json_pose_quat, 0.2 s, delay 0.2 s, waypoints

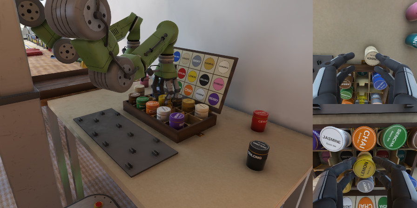R 394 -90 864, -1 0 -100, -1 100 0, 35, tips 19 -26 146, 18 24 146, -18 23 146, -18 -25 146. L 401 144 890, -1 0 -100, 100 1 -1, 49, tips 18 32 146, 18 -32 146, -18 -32 147, -18 33 146. Base. Camera -155 -707 1189, 58 71 -39, 78 -63 1
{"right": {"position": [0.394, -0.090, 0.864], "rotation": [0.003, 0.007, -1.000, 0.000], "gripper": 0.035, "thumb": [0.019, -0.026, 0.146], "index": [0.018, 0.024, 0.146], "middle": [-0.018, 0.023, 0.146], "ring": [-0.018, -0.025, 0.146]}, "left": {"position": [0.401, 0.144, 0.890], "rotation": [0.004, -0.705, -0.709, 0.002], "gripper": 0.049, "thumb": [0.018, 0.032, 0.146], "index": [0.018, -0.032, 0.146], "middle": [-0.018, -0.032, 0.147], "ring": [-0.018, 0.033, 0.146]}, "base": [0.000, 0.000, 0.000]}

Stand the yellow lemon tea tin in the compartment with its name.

{"right": {"position": [0.393, -0.090, 0.850], "rotation": [0.001, 0.007, -1.000, 0.000], "gripper": 0.021, "thumb": [0.018, -0.018, 0.144], "index": [0.018, 0.013, 0.142], "middle": [-0.018, 0.011, 0.143], "ring": [-0.018, -0.013, 0.142]}, "left": {"position": [0.425, 0.138, 0.883], "rotation": [0.001, -0.705, -0.709, 0.000], "index": [0.018, -0.033, 0.146], "middle": [-0.018, -0.033, 0.147]}, "base": [0.001, 0.000, 0.000]}
